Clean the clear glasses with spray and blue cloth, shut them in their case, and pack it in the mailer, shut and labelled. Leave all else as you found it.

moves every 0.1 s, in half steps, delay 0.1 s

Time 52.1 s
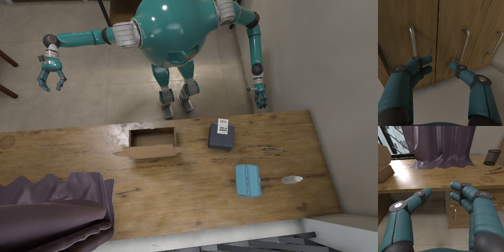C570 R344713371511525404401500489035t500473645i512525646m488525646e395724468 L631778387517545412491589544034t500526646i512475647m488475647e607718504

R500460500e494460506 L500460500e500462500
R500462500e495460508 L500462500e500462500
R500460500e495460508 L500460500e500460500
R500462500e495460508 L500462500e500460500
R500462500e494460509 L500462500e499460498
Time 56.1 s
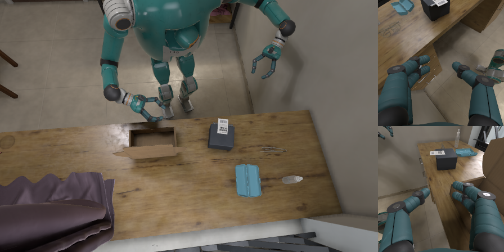C570 R484716345590540484485494401044t500469645i512530646m488530646e405726414 L601711400456564437427516567044t500531646i512470647m488470647e609691507

R597492539494476509500e541508452 L464494499490530511500
R596490542494476509500e546506449 L477496500495518508500
R596490542496478509500e552502447 L494498501499506503500
R596490542496478509500e557500447
R594490543494476509500e564498447 L500500500
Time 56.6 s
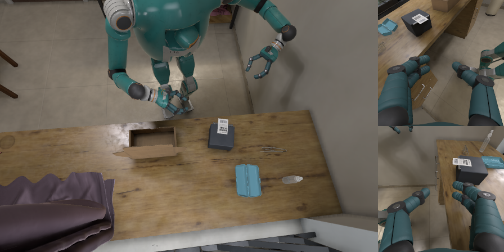C570 R511714357588547502508489401044t500469645i512530646m488530646e419728400 L594710400441557443440515578044t500531646i512470647m488470647e610693504

R594490543494476509500 L500502500500500500500
R594490543495478508500 L500500500
R591490541495480508500
R581492537495480508500
R568492531497484507500
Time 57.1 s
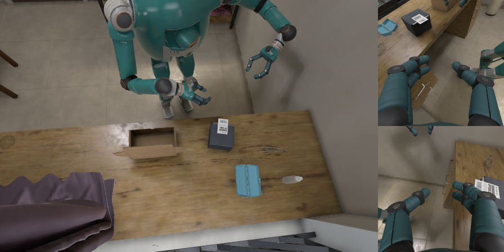C570 R536712369582555517530485406044t500469645i512530646m488530646e438725387 L594710400441557443440515578044t500531646i512470647m488470647e610694504

R555494525499488505500
R530496515498492504500
hold
hold
hold
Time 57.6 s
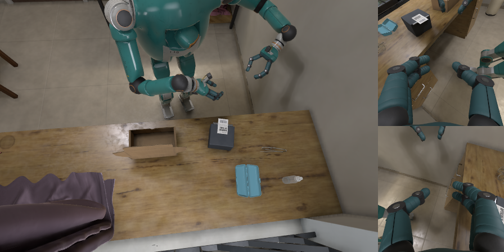C570 R546711374578558523538485409044t500469645i512530646m488530646e445722384 L594710401441557443440515578044t500531646i512470647m488470647e610694504

R500500500
B503503493
B507507482
B512512469
B517517457
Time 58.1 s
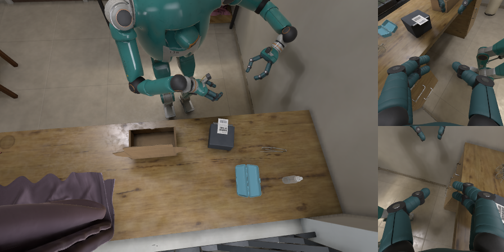C570 R545711371579558520534484407044t500469645i512530646m488530646e445723384 L594710396439557445442516580044t500531646i512470647m488470647e616694496

B521521447
B525523439
B528525432
B529527428
B530528425
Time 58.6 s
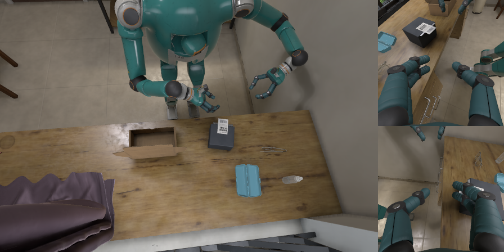C570 R540711352582558501513484402044t500469645i512530646m488530646e446723388 L594710365428557461462515591044t500531646i512470647m488470647e638694455

B530528426
B529526429
B526524435
B523522441
B520519451
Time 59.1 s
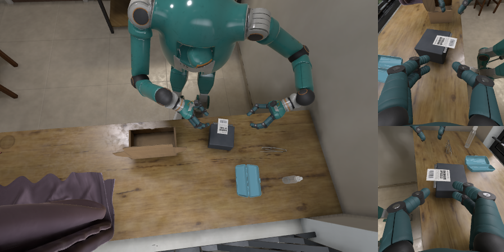C570 R529711331579558479486485402044t500469645i512530646m488530646e447723391 L584710329420557482488515598044t500531646i512470647m488470647e651694406

B516515461
B510510473
B505505486
hold
hold
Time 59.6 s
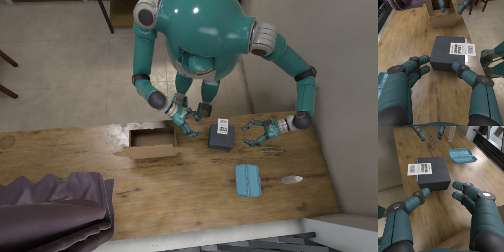C570 R522711323576558471475485404044t500469645i512530646m488530646e448723392 L577710315419557490499515599044t500531646i512470647m488470647e652694389

hold
hold
hold
R511532498 L501532502
R520564497500498500500 L499566503
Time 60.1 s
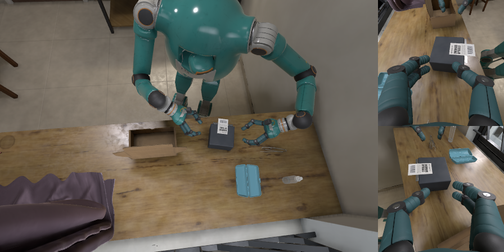C570 R523714324576558471475484404044t500469645i512530646m488530646e449723393 L577713316419557490499515599044t500531646i512470647m488470647e651695390

R524580497 L499580503
R527578495499498498500 L499578503
R533564496 L486566504
R537544496 L474548504
R533526496 L472528503
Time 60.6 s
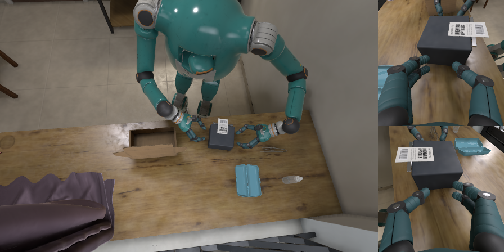C570 R532732323577557472477484404044t500469645i512530646m488530646e454727399 L574732317419557490499515599044t500531646i512470647m488470647e646702393

R526514496 L476514503
R515506498 L482506504
R511504498
Rt500498502 L484504500
Rt500497502 Lt500503501
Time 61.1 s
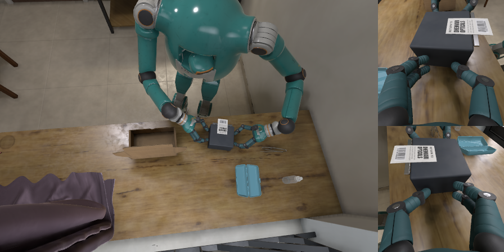C570 R534733323577557473477485404042t500471644i512531646m488530646e455727399 L572733317419558490499515599042t500529645i512469647m488470647e646703393

Ri500499500 Lt500504501
R512504497t500496502i500498500 L487504501
R514502496t500495503i500498501 L488504500t500504502
R514498496 L488500500t500505502i500502500
R513492499i500498501 L487494501
R513488499t500495502 L487488501t500505502
R515484498i500499500 L487484501499500503500t500505502
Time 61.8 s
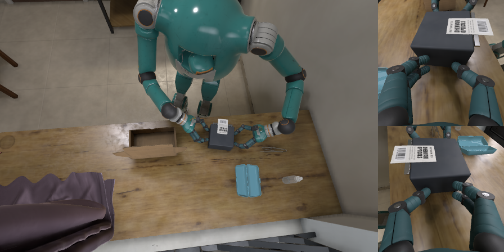C570 R534733322577558473478485404043t500470646i512529647m488530646e455727398 L572733317419558491500515599043t500530645i512470646m488470647e646702392

R516480500t500495501 L485482502
R517478501 L486480504i500499500
hold
R515486502i500500499
R515488502t500496500i500501499
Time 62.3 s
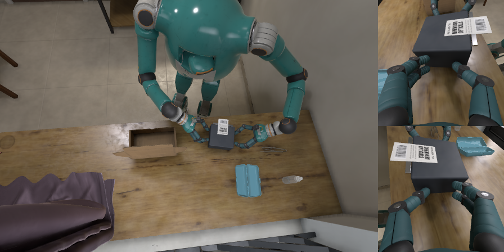C570 R534731322576559473478484404044t500469646i512529647m488530646e455726397 L573730317420559491501516599044t500531646i512470646m488470647e647701392

hold
Ri500501500
hold
R515492502 Lt500505501i500500501
R515496502 L486500504
R515500502 L486506504
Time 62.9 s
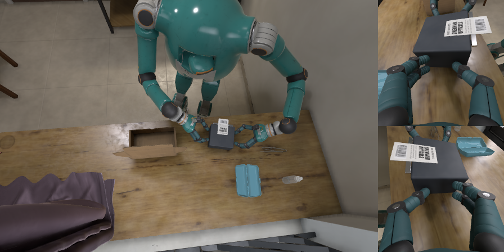C570 R534731322576559473478484404044t500469645i512529646m488530646e455726397 L573730317420559491501516599044t500531646i512470647m488470647e647702392

R514506501 L486510504t500504501
R514506501 L486508504i500499500
R514506501t500501500i500499500m500499500 L485510502
R512506500t500506500i500497500m500496500 L488512500i500498500
R503506498t500509499i500494499m500494499 L495510499t500502501
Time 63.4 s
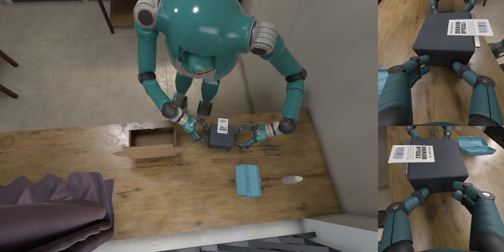C570 R534733323577558473478484404045t500467645i512529646m488530646e455727399 L573732317419558491501516599045t500533646i512471646m488470647e646702392

R499510498t500509499m500494499 L499512498i500498501
R498518497t500499501i500502501m500502501 L502520499t500501501i500498501
R503518498t500495501i500505501m500504501 L498518501i500499500
R509510499m500505501 L489510502t500497499i500501500
R516500500501500502500t500494501 L487502501499498503500t500497499
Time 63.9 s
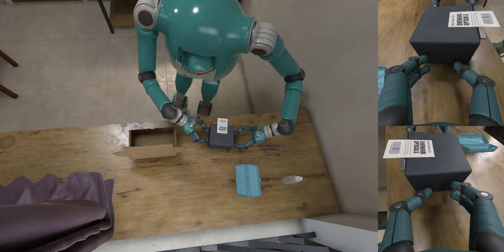C570 R534736322577557472477484404038t500473644i512528647m488528647e455727400 L573736317419557491500516599047t500534646i512469647m488470647e645704393

R518492498501500506500t500493502 L487502498500498507500t500497499
R521482499501500509500t500492502 L490502499500498512500
R521476499501500509500t500492502 L490502499501498513500m500501500
R522472501501500509500t500491502i500502501 L490500499501500513500t500494499i500505499m500504499
R522474501499500510500 L490496499501500513500t500492499i500507499m500506499
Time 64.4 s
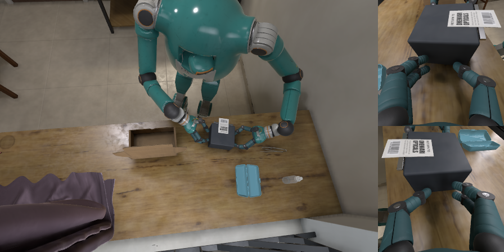C570 R535734322572564473478484404040t500472645i512528646m488530647e456725395 L573737317415552491499515599046t500532645i512468647m488470647e643706394

R522476501500500507500t500491502i500503501 L491496501501498513500t500493499i500507498m500505499
R523478503500500507500 L493494500500498516500i500506499
R524478504500498507500i500504501 L492494498500498516500t500495500i500502500m500499500
R523480503500498504500 L492494495501498513500t500501501i500496501m500495501
R523482503502498503500i500504501 L491494496502496511500
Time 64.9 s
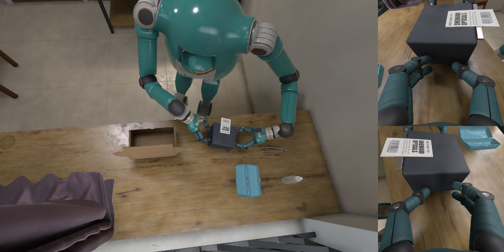C570 R536730322564572473480482404043t500469645i512529646m488530647e458723389 L574738318410543492498514599039t500531645i512474646m488475646e641709395

hold
Ri500505501 Lm500498500
R518494503500500496500 L489492497500498504500
Lt500498501
Ri500506502
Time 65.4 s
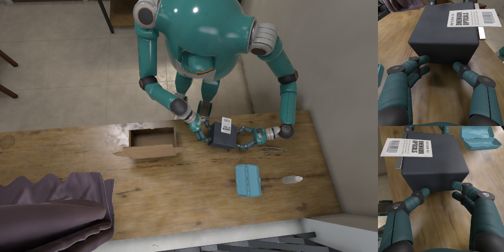C570 R536729322562574474481482404044t500468646i512528646m488530647e458722387 L574738317409541493498514599046t500533645i512470647m488470647e640709395

R522494501 L492492498504496502500t500496501
R530494503i500507502 L500492500505496497500t500496500
R536494506t500495502 L505490501507496493500t500495500
R541496506i500508502 L508490502509496492500
R544498506 L513490502510498494500
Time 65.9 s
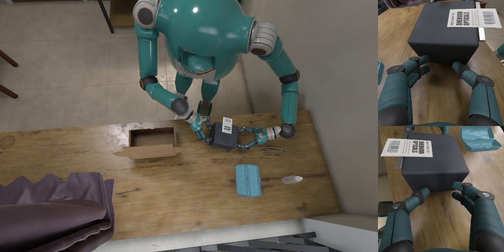C570 R538729322562574473481481404043t500469646i512529646m488530647e460722387 L576738318411546494498510599043t500531646i512470647m488470647e643706395

R544496506t500494501 L513492502510498494500t500499500
R544496506 L513492502511498491500
R544498506 L514492503511498491500t500501500
R546500507t500492501 L514492503509498492500t500502500
R546502507 L516494504509498492500t500504500
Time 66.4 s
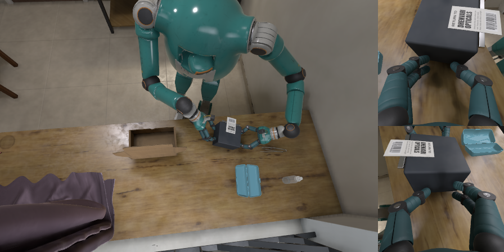C570 R543728323562573473480481404042t500471645i512531646m488530647e463722387 L580737319416555497498502600040t500527645i512470647m488470647e647701393

R546502507t500490502i500504502 L516494504511498491500t500505500
R546504507 L518494503511500491500t500506501
R546504507t500489502i500502502 L515496502507500493500t500506501
Rt500488502 L510496501504500495500t500506501
Rt500487502i500501502 Lt500506501
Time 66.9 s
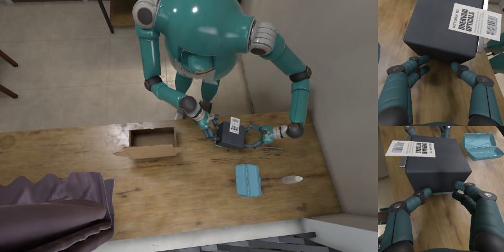C570 R548729324562573472479481404042t500472645i512533647m488530647e466722387 L585737320421562502498494600042t500529645i512470647m488470647e650697391

Rt500486502i500500501
Ri500499501
Rt500487502i500499500 L491498501
Ri500499500 Lt500503502
Ri500499500
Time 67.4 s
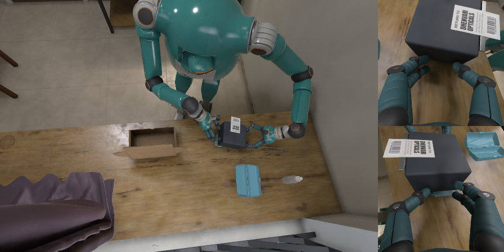C570 R548729324562574473480481404044t500469645i512532647m488530647e466722386 L586737320422562503499494600045t500532645i512470647m488470647e650697391

Ri500499500
Ri500498500
Rt500489502 Lt500502501
hold
Ri500498499
Rt500490502i500497499 Lt500501501
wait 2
R530496507i500497500 L496498500500498496500
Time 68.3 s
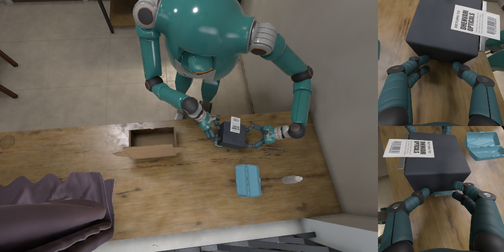C570 R548729324562574473480482404045t500468645i512531646m488530647e466722386 L586737320422562503499494600044t500531646i512470647m488470647e650697391

R536498509499498494500t500491502 L499496503500498488500
R540498508 L505496504500496481500
R543498509499498491500t500492502i500496500 L508496505501496478500
R546496510 L509496504500496477500
R546498510 L509496504500496477500
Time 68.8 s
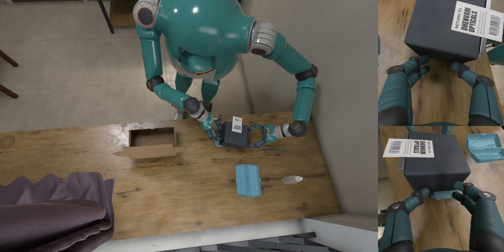C570 R551730324564572474480482404045t500468646i512531646m488530647e469722387 L589736320433574503498494600044t500531646i512470647m488470647e654689389

R546496510498498492500 L511498503499496479500t500502500
R546496510t500493502 L509498504500496484500
R541496510500498493500i500495500 L508500505499496491500
R537494508 L505500504
R532494506499498494500t500493501 L499500503
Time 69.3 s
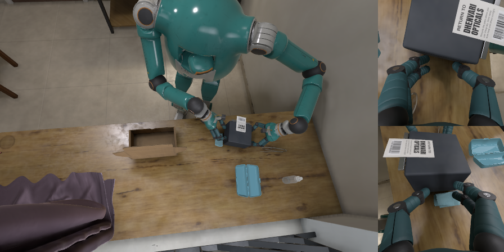C570 R557731325565571474480483404045t500469646i512531646m488530647e471722388 L594736321446584502496495600044t500531645i512470647m488470647e657684388

Lt500502501
Ri500495500
Rt500494501
hold
hold
Rt500495501i500494500
Lt500502502
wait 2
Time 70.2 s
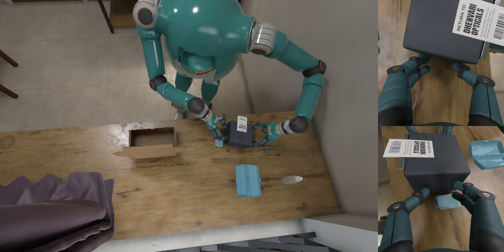C570 R557731325566570473480482404044t500469646i512531647m488530647e471722388 L595735321446584502496495600044t500531646i512470647m488470647e657684389

Lt500502501
hold
Rt500496500 L493502500
Ri500493499 Lt500502500
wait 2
Lt500501500
R527496507501500495500t500497502 L495500499500498500500
R532498506500500493500t500498502 L501500497499498498500
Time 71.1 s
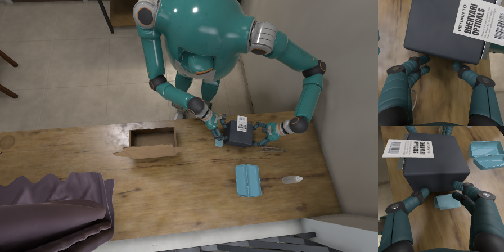C570 R557731325566570473480482404045t500468645i512530646m488530647e471723389 L595736321446584502496494600045t500532646i512470647m488470647e657684388

R533500504499498491500 L503500498498496497500t500500501
R533504504499498487500 L502498499499496494500
R528506504500500484500t500498501 L497498499499498491500t500499501
R521506504498500482500 L490498499498498489500
R515508505498500482500 L486498499495496489500t500499500
